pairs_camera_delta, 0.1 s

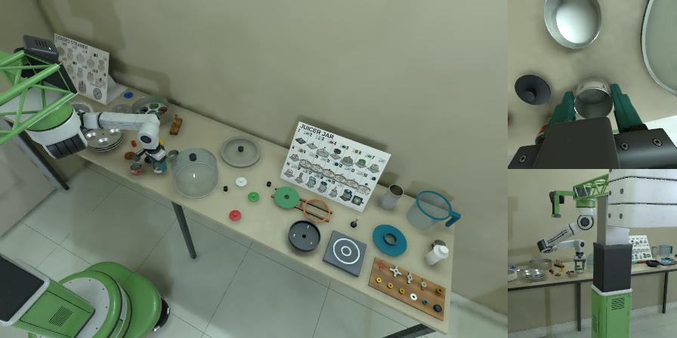R -465 -16 1407, -4 61 79, 82 47 -32, 53. Base. Camera 1977, 4 -61 -79

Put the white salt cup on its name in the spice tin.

position x=+1 y=-7 z=-9 grip=-12 | base forward=+0 left=+0 turn_left=+0.0
